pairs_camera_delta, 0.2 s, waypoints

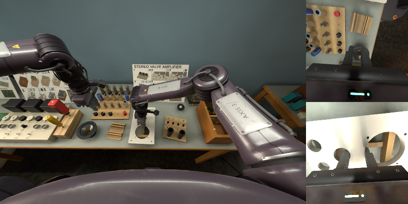R -66 141 694, 0 62 79, -4 79 -62, 36. L -285 23 512, 0 61 79, 0 79 -61, 18. Base. Head 0 52. Camera 1510, 0 -61 -79

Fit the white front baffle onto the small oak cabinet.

R: position x=+0 y=+0 z=+0 rotation rx=-0.1 ry=+0.0 rz=+0.0 grip=-10 | L: position x=+0 y=+0 z=+0 | base forward=+0 left=+0 turn_left=+0.0 | head pan=-0.2 tilt=-0.1
